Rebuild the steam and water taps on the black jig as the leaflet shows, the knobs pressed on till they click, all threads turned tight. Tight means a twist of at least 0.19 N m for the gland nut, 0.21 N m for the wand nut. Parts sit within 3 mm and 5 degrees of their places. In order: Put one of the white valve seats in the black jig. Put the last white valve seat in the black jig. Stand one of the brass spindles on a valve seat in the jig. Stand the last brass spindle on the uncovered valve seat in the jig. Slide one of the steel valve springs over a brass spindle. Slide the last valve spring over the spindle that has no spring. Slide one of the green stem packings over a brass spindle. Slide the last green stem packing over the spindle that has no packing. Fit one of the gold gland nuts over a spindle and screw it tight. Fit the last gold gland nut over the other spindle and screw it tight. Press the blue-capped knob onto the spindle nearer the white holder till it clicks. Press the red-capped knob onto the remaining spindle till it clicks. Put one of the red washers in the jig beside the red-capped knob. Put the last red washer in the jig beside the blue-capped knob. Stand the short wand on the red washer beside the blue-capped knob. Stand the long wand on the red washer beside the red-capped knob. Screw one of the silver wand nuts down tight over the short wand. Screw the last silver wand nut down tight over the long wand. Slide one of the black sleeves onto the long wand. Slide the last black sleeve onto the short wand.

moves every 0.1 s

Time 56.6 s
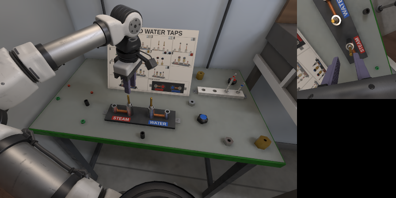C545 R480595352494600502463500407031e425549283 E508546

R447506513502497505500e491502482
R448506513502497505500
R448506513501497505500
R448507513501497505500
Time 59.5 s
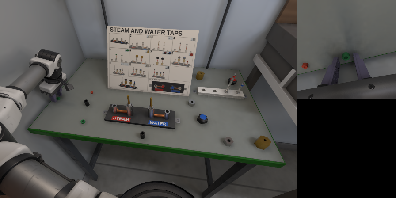C545 R388631375467594507480500402031e419571281 E508546

hold
R500500500500500500479
hold
hold
hold
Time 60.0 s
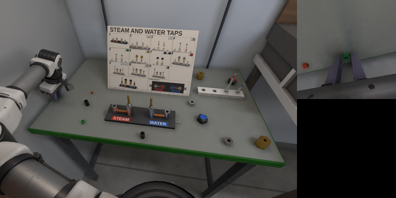C545 R388631376467594507480500402017e419571281 E508546

hold
hold
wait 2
R502489499500500500490
R506478498
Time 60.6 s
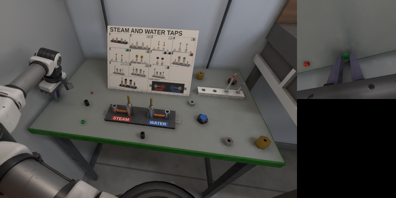C546 R388628375466594507480500402016e419570281 E508546

R518471495500501500500
R531472491500502500500
R541474489500503500500e498484486
R545478487499503499500e499486487
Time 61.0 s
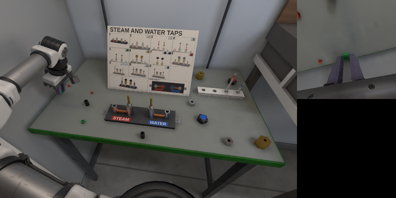C545 R402617371466594508476500403016e418563276 E508546

R547482487499503499500e500486489
R548483487500503500500e500488491
R548484487500503500500e501488493
R548484487499504499500
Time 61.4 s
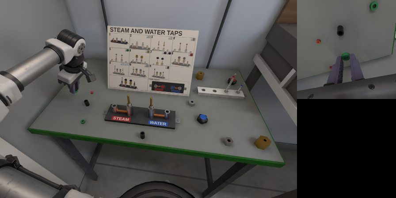C545 R422609366467594510472500404016e418557272 E508546

R548484487499504499500
R549483487500503500500
R549483487500503500500
R548484487499503499500
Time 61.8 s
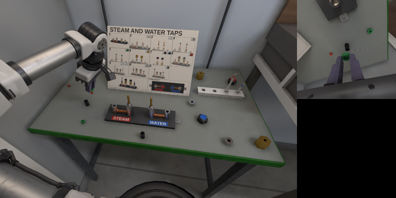C545 R443602360467594511467500406016e420551272 E508546

R548484487499503499500
R548484487500503499500
R548484487500504500500
R548485487500504500500
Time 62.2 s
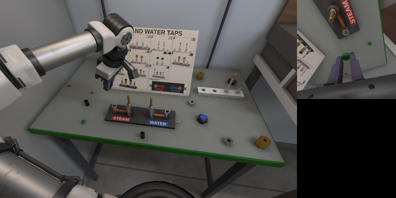C545 R464595354468594513462500407016e424545276 E508546

R547491487500503500500
R543498489500503499500
R528508493
R513514497
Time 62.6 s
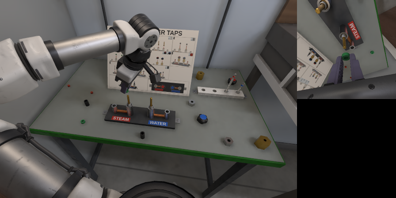C545 R478596350469594514459500409016e428541281 E508546

R504512499
hold
hold
hold
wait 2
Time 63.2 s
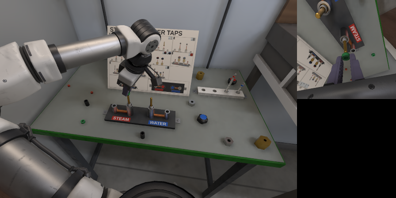C545 R479598350469594514459500409016e428542282 E508546

R500502500
R500504500
R500505500
R500505500
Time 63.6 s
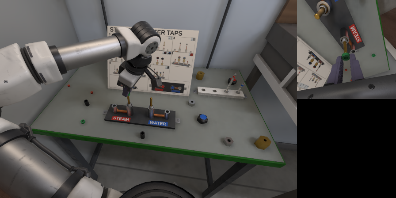C545 R479599350469594514459500409016e428543282 E508546

R500505500
R500505500
hold
R500501500
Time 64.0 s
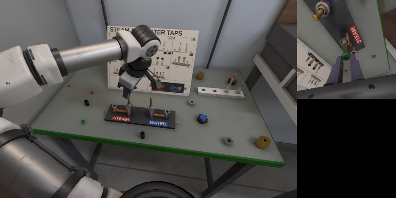C545 R479601350469594514459500409016e428544283 E508546

hold
hold
R500510500
R500520500
R500523500
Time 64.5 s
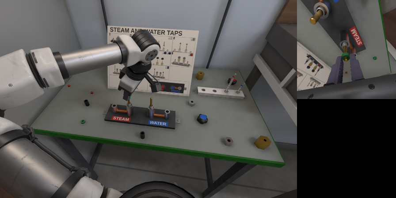C545 R479605350469594514459500409016e427545283 E508546

R500519500500500501510
R501511500
R501504500
hold
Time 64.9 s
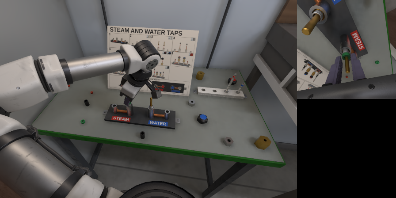C545 R479611350468594514459500409026e427547285 E508546

hold
hold
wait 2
R500488500
R499475501499500500505
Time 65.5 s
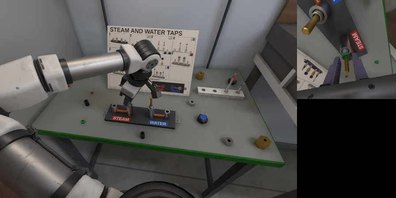C545 R479609349468594514459500409026e427546284 E508546

R493464503
R486463506500500499500
R473481512498501495500
R461504516496501492500
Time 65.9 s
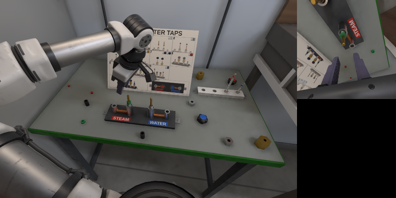C545 R473596353471595513459500409031e426543280 E508546

R454519513496501491500
R453523506496501491500
R454524495496501491500
R456524485496501492500
